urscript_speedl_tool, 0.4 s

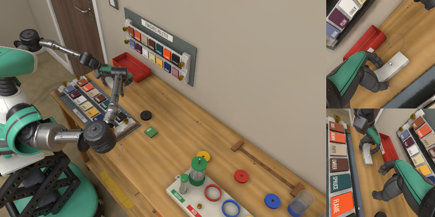R -213 927 998, 0 100 0, -4 0 100, 58, tips 15 10 125, 24 83 125, 7 83 125, -9 40 66, -22 39 59. L -309 1020 1162, 0 100 0, -85 0 -52, 52, tips 15 -13 125, 24 -80 125, 6 -80 125, -10 -40 66, -21 -39 60. Base. Camera 1042, -1 73 68, 100 1 0

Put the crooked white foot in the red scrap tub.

speedl(in_tool([0.000, 0.000, 0.000, 0.00, 0.00, 0.00]), a=5) # right
rq_move(101) # right
set_thumb([0.000, 0.000, 0.000]) # right
set_index([0.000, 0.000, 0.000]) # right
set_middle([0.000, 0.000, 0.000]) # right
set_ring([0.000, 0.000, 0.000]) # right
set_little([0.000, 0.000, 0.000]) # right
speedl(in_tool([0.000, 0.000, 0.000, 0.00, 0.00, 0.00]), a=5) # left
rq_move(208) # left
set_thumb([0.005, -0.061, -0.012]) # left
set_index([-0.002, 0.031, -0.005]) # left
set_middle([0.000, 0.030, -0.007]) # left
set_ring([0.000, 0.000, -0.008]) # left
set_little([-0.001, 0.001, -0.007]) # left
set_base([0.000, 0.000, 0.000])
